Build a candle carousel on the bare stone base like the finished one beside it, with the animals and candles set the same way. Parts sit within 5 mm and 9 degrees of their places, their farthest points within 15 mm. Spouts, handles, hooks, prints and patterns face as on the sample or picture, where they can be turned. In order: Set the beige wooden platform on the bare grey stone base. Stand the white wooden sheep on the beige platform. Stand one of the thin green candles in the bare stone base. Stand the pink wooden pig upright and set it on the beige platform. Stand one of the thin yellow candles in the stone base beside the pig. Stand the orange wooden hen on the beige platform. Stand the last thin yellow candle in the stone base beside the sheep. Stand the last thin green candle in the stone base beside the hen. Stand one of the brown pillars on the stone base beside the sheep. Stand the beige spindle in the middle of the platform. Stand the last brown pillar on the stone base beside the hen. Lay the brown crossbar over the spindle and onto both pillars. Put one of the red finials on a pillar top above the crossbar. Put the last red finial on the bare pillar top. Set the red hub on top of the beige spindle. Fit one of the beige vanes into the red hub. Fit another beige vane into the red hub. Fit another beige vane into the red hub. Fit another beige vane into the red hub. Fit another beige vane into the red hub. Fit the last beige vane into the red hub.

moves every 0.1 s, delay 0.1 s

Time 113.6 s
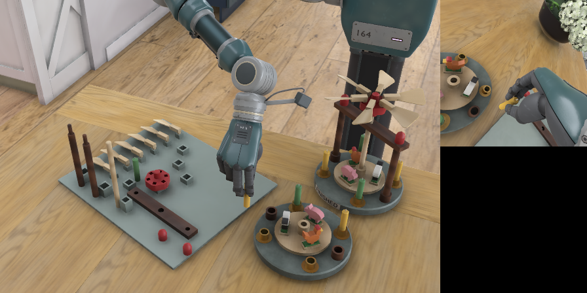C538 R512690454503600499472500404004t515536624i524556625m506556625r490542556l478541551e473617544

R515511482499491499500i499494498
R507511492499495500500
R503508499499498500500t500508498i499495499m500495498
Rt500507498i499496499m500496498
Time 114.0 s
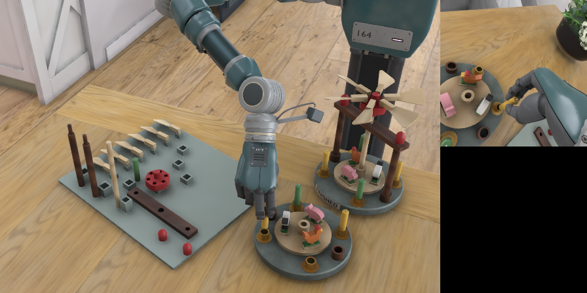C538 R519694445504600499487499401004t515537624i524556625m506556625r490543556l478541551e476619535

hold
hold
R500502500499500499500
R500504499498500498500
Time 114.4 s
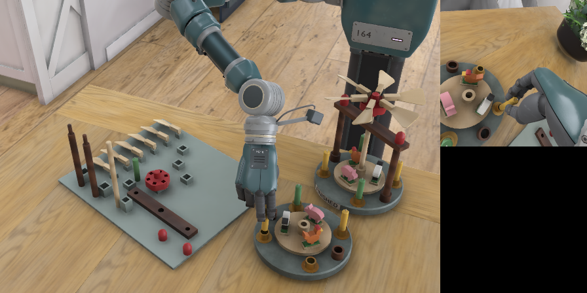C538 R519695445504600498487499401005t515536624i524555625m506556625r490543556l478541551e476620535

R500506500
R501506500
R501505500
R501504501
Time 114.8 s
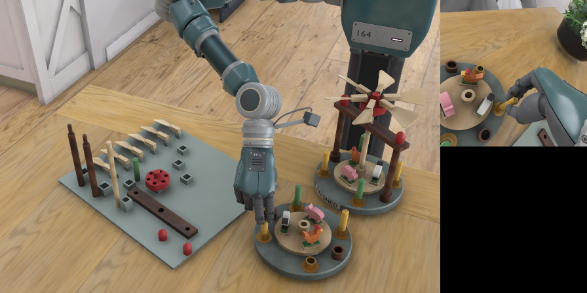C538 R519697445506600497487497401005t515536624i524555625m506556625r490543556l478541551e476622535

R501504501
hold
hold
Rt501509497i499496498m499495498
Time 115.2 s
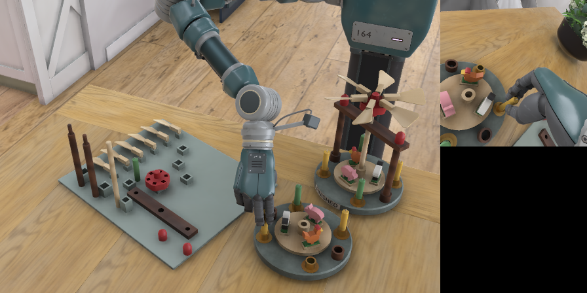C538 R519698445506600497487497401005t515536624i524555625m506556625r490543556l478541551e476622535

Rt501512496i499494497m499494497
R501505501t501516494i498493497m499492496
R502508501t501513496m500493497
R502510501499500500500t502515495m500492496
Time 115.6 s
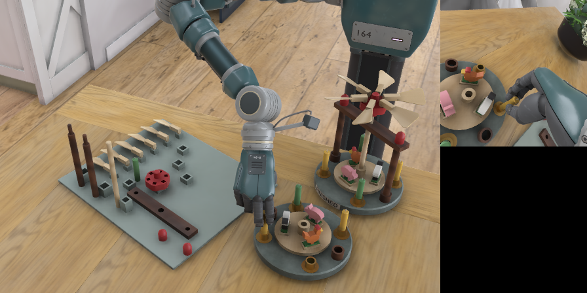C538 R519699445506600497487497401004t514537624i523555625m506556625r490543556l478541551e476623535

R501510501i499492497
R501508501
hold
hold
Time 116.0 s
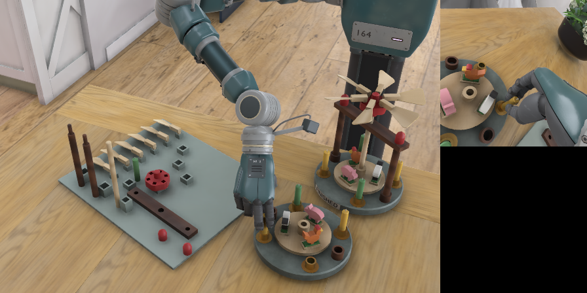C538 R519701445506600496487496401003t515537624i524555625m506556625r490543556l478541551e476624535

R501506501
R500508501
R500508501501500499500
R500508501
hold
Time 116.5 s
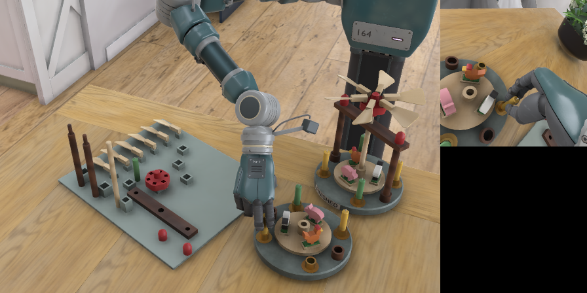C538 R519701445507600495487496401003t515537624i524554625m506556624r490543556l478541551e476625535

hold
R501504501t500508498i499497499m500496499
R501501501t500501500i500499500m500499500
R501500501t500499500i500501500m500501500
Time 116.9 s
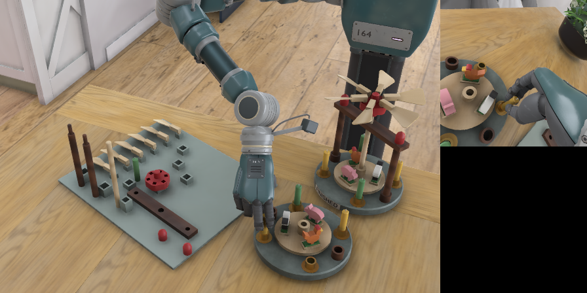C538 R519701445507600496487497401004t515536624i524555625m506556625r490543556l478541551e476625535

Rt500499500i500502500m500502500
R501500501t500498500i500502500m500502500
R501500501t500497500i500503500m500503500
Rt500495500i500507500m500507500r500500503l500499502
Rm500506500r500499504l501498505
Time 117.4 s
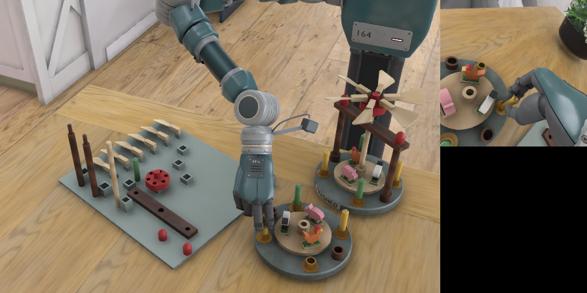C538 R519701445507600496487497401010t515533624i525558625m506558625r490543556l478541551e476624535

Ri499505500r500498507l500499504
R501498501
R501489501r500501503l500500502
R501480501t500497500i500503500m500503500r500500502e499484504
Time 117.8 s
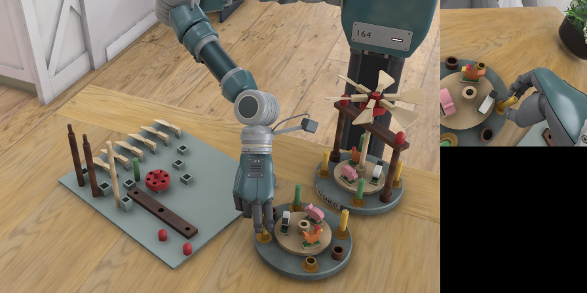C538 R519701445507600496487497401020t515530624i524564625m506564625r490541563l478540556e476624536

R498476503500502501500r500500502
R493477507500504501500l500500502
R480482515500508501500r500499501
R467486524501512501500r500499501l501500501
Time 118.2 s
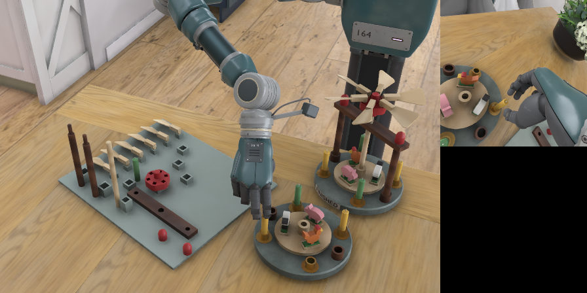C538 R517691446507600496484497401025t515527624i524567625m506567625r490541565l478540558e475618539

R460491529501515501500l501500501
R458494531501516501500
R458497531502515502500l500499501e493499538
R457498531502515502500e495500538
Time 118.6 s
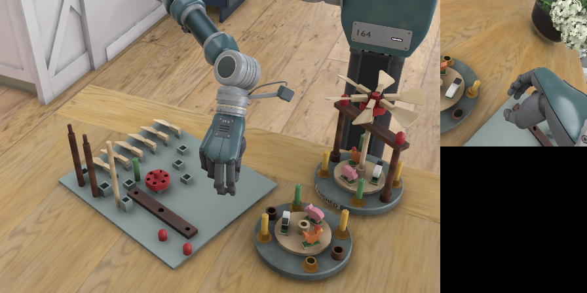C538 R500686458505600496464498407025t515527624i524567625m506567625r490540566l479540559e470618555

R457499530501515501500e497502537
R457501531501515501500
R457502531502516502500
R457503531502516502500
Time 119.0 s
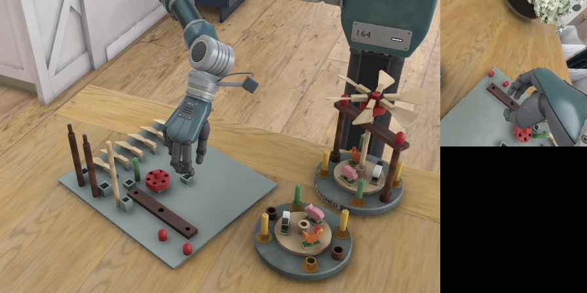C538 R481686472502600497444499417025t515527624i524567625m506567625r490540566l478539560e469619571

R457505530502515501500
R458507530501515501500
R459510529501515501500
R464514526502514501500
